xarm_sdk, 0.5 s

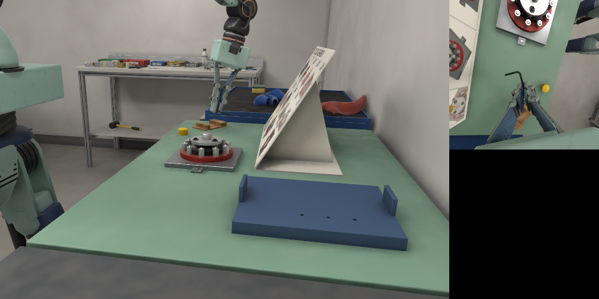R 434 393 943, -22 -12 -97, -85 -47 25, 3. Base. Camera 623 -681 1137, -14 95 -29, 99 15 2
arm.set_servo_cartesian([434.3, 392.5, 942.6, 165.5, 0.0, -60.8])
arm.set_gripper_position(19)
base.move(0.0, 0.0, 0.0)

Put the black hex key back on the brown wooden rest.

arm.set_servo_cartesian([424.9, 433.4, 942.3, 171.2, 0.0, -21.3])
arm.set_gripper_position(0)
